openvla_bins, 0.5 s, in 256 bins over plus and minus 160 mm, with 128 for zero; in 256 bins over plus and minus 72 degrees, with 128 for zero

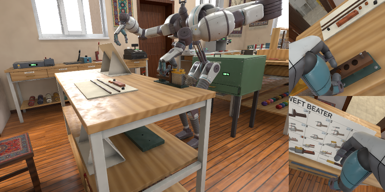R -211 -527 1588, 35 91 23, -86 41 -30, 50, tips 21 23 153, 30 93 155, 6 93 155. L 139 -118 968, 5 96 29, 85 -19 48, 8, tips 24 -38 133, 26 -78 136, 9 -55 86. Camera 1034, -4 -96 -29

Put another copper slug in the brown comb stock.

128 128 128 128 128 128 109 128 128 128 128 128 128 128 128 128 127 113 123 128 128 128 18 128 129 128 129 127 128 128 129 129
